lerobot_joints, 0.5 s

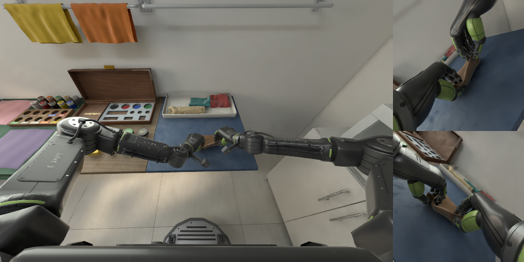R joints 75 49 -106 111 15 -34 81, 501 -109 849, 19 22 -96, 87 40 27, 2, tips 16 41 122, 21 59 125, 4 58 124, -13 55 121, -28 56 109. L joints 77 23 -117 105 -1 -55 104, 492 -21 822, 32 -17 -93, -84 40 -36, 1, tips 16 -42 123, 21 -58 124, 4 -57 125, -12 -53 121, -27 -55 109. Torso joints 425. Base. Head 0 49. Camera 102 -1 1391, 66 0 -75, 0 -100 0
{"right_j1.pos": 74.7, "right_j2.pos": 49.5, "right_j3.pos": -105.7, "right_j4.pos": 110.9, "right_j5.pos": 14.6, "right_j6.pos": -34.3, "right_j7.pos": 80.9, "right_grip.pos": 2, "right_thumb_x.pos": 16.0, "right_thumb_y.pos": 41.5, "right_thumb_z.pos": 121.9, "right_index_x.pos": 21.1, "right_index_y.pos": 58.7, "right_index_z.pos": 125.0, "right_middle_x.pos": 3.9, "right_middle_y.pos": 58.1, "right_middle_z.pos": 124.2, "right_ring_x.pos": -12.7, "right_ring_y.pos": 54.8, "right_ring_z.pos": 121.5, "right_little_x.pos": -27.7, "right_little_y.pos": 56.5, "right_little_z.pos": 109.3, "left_j1.pos": 76.9, "left_j2.pos": 23.0, "left_j3.pos": -117.5, "left_j4.pos": 104.8, "left_j5.pos": -1.0, "left_j6.pos": -54.9, "left_j7.pos": 104.2, "left_grip.pos": 1, "left_thumb_x.pos": 16.1, "left_thumb_y.pos": -41.5, "left_thumb_z.pos": 122.5, "left_index_x.pos": 21.2, "left_index_y.pos": -57.6, "left_index_z.pos": 124.4, "left_middle_x.pos": 4.3, "left_middle_y.pos": -57.2, "left_middle_z.pos": 125.4, "left_ring_x.pos": -12.4, "left_ring_y.pos": -53.1, "left_ring_z.pos": 121.3, "left_little_x.pos": -27.2, "left_little_y.pos": -55.2, "left_little_z.pos": 109.4, "t1.pos": 425.1, "forward.pos": 0.0, "left.pos": 0.0, "turn_left.pos": 0.0, "pan.pos": 0.1, "tilt.pos": 48.7}

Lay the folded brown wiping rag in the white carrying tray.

{"right_j1.pos": 75.1, "right_j2.pos": 48.7, "right_j3.pos": -105.5, "right_j4.pos": 112.0, "right_j5.pos": 13.4, "right_j6.pos": -37.7, "right_j7.pos": 80.0, "right_grip.pos": 0, "right_thumb_x.pos": 16.2, "right_thumb_y.pos": 47.9, "right_thumb_z.pos": 120.0, "right_index_x.pos": 20.7, "right_index_y.pos": 52.0, "right_index_z.pos": 122.8, "right_middle_x.pos": 4.1, "right_middle_y.pos": 57.4, "right_middle_z.pos": 123.5, "right_ring_x.pos": -12.7, "right_ring_y.pos": 54.8, "right_ring_z.pos": 121.5, "right_little_x.pos": -27.8, "right_little_y.pos": 57.2, "right_little_z.pos": 109.3, "left_j1.pos": 81.4, "left_j2.pos": 24.1, "left_j3.pos": -116.9, "left_j4.pos": 106.5, "left_j5.pos": 5.8, "left_j6.pos": -52.1, "left_j7.pos": 100.7, "left_grip.pos": 0, "left_thumb_x.pos": 16.8, "left_thumb_y.pos": -49.7, "left_thumb_z.pos": 119.5, "left_index_x.pos": 20.7, "left_index_y.pos": -53.1, "left_index_z.pos": 123.3, "left_middle_x.pos": 3.7, "left_middle_y.pos": -54.0, "left_middle_z.pos": 123.6, "left_ring_x.pos": -12.4, "left_ring_y.pos": -53.1, "left_ring_z.pos": 121.3, "left_little_x.pos": -27.3, "left_little_y.pos": -55.8, "left_little_z.pos": 109.4, "t1.pos": 425.2, "forward.pos": 0.1, "left.pos": -0.1, "turn_left.pos": 0.0, "pan.pos": 0.1, "tilt.pos": 48.7}
